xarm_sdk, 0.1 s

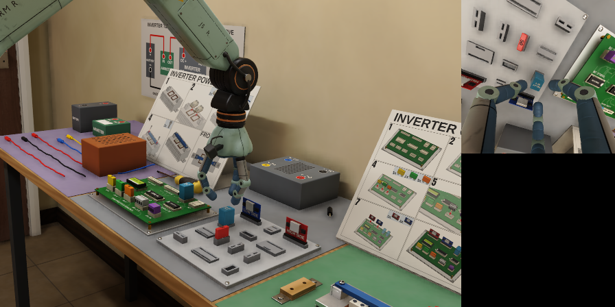R 538 -37 82, -1 1 -100, 9 100 1, 42, tips 0 -29 146, 25 14 147, -25 14 146. Base. Camera -107 -766 451, 64 72 -28, 75 -65 5
arm.set_servo_cartesian([537.8, -37.1, 81.5, 179.6, -0.3, 175.0])
arm.set_gripper_position(249)
arm.move_thumb(0.0, -29.0, 146.3)
arm.move_index(24.6, 14.1, 146.5)
arm.move_middle(-25.3, 14.4, 146.4)
base.move(0.0, 0.0, 0.0)

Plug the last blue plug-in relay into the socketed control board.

arm.set_servo_cartesian([538.2, -43.0, 70.5, 180.1, -0.5, 179.0])
arm.set_gripper_position(248)
arm.move_thumb(0.0, -28.5, 147.0)
arm.move_index(24.9, 14.4, 146.6)
arm.move_middle(-24.9, 14.0, 146.6)
base.move(-0.1, 0.0, 0.0)
